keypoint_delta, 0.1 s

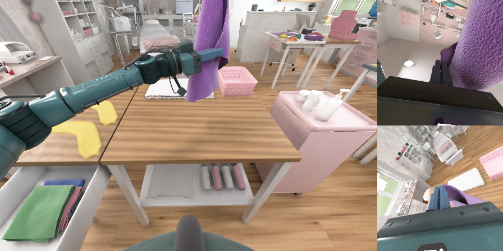R 71 -102 504, -34 34 88, 87 46 15, 3. L 86 118 475, 94 -15 30, -30 2 95, 3. Base. Head 0 40. Camera 1281, 0 64 77, 100 0 0

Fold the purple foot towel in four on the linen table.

R500500500504502500496498499 L500500500501500496499500504 B500500500
